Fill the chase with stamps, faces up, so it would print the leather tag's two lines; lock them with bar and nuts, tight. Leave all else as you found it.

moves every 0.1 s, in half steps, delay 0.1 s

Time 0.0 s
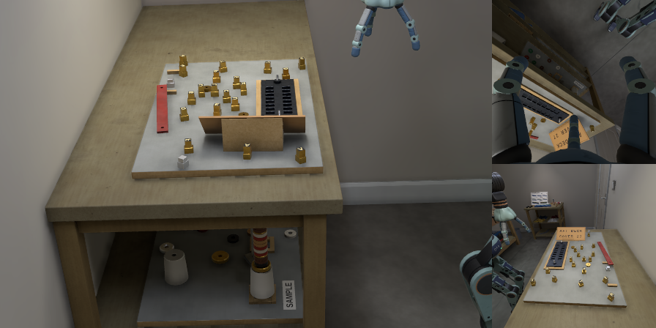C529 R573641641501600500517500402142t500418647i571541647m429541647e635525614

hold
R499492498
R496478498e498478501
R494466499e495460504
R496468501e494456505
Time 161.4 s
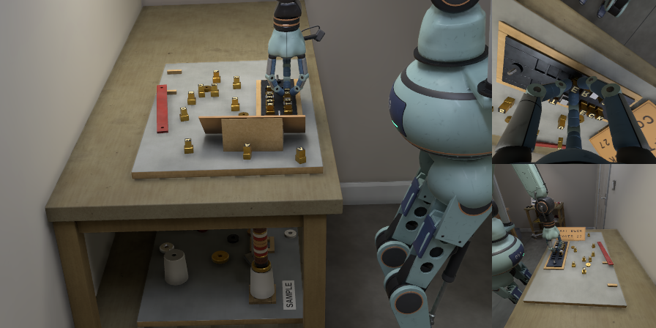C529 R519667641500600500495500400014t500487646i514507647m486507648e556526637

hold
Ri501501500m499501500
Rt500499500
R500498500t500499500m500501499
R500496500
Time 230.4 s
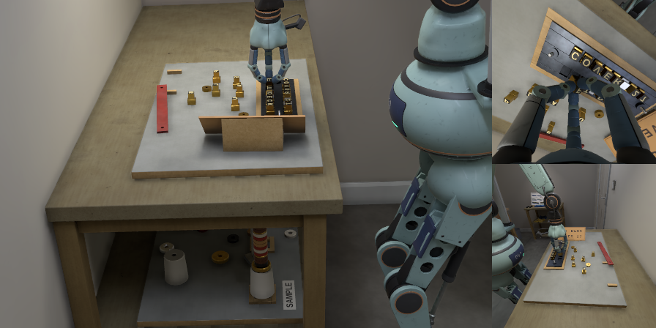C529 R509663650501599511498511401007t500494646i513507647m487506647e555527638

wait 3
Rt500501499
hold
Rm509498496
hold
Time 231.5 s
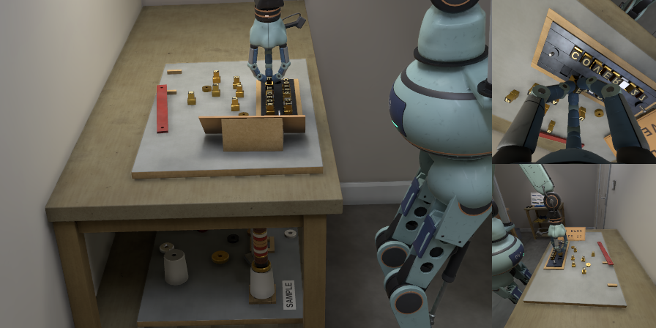C529 R509662650501599511498511401007t500494646i513507647m487506647e555527638

R502498534491512505500
R505498553485520507500
R507498572481526508500
R508500582476530509500
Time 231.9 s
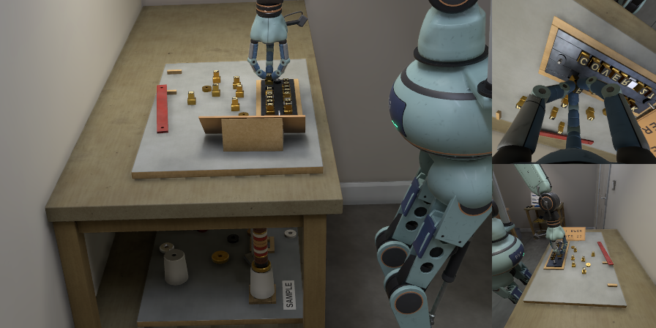C529 R509662658497600503486502401007t500494646i513507647m487506647e557527646

R507500587475532508500
R507500587474532506500
R507500580475530505500
R506500570478526505500
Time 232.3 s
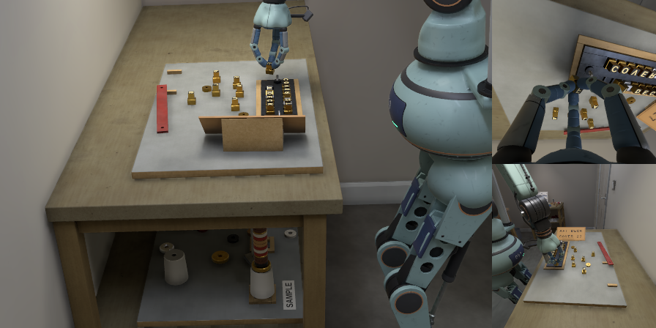C529 R511662676491598485463482409007t500494646i513507647m487506647e558530660

R505502553484518503500
R504504536490512500500
R501506517
R501510504
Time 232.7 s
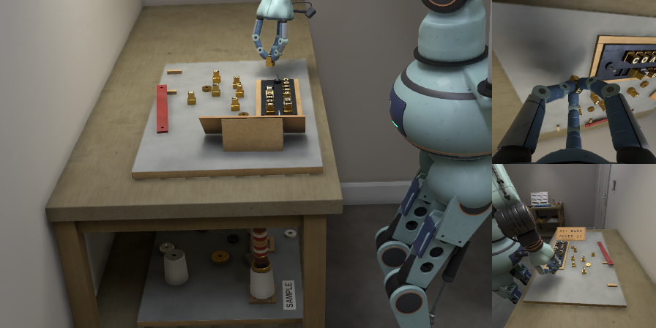C529 R511663686487596476453472416007t500494646i513507647m487506647e558532667

R499512498500500500500
R499512498
R500510500
Rm509499496
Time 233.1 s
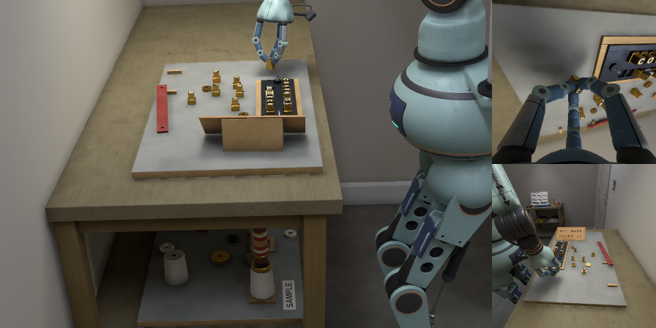C529 R511665686486596476453472417007t500494646i513507647m487506647e557534668

R500502500
hold
hold
hold
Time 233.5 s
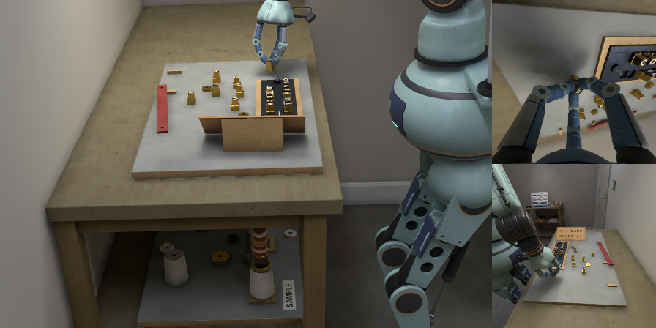C529 R511666686487596476453472416007t500494646i513507647m488506647e557534668

R502504499
R502510499
R500512500
R500510500
R500508500
